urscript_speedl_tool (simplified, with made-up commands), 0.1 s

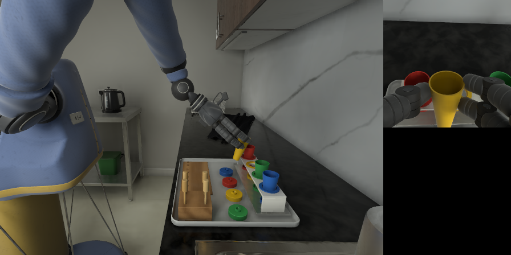R 173 214 650, 77 64 -8, -9 -1 -100, 32, tips 0 -29 176, 15 27 178, -15 24 178. Base. Camera 1219, 0 26 97, 100 -1 0

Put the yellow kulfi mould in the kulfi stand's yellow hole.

speedl(in_tool([0.071, 0.058, 0.063, -0.06, 0.64, 0.04]), a=5)
rq_move(226)
set_thumb([0.000, 0.000, 0.000])
set_index([0.000, 0.000, 0.000])
set_middle([0.000, 0.000, 0.000])
set_base([0.000, 0.000, 0.00])
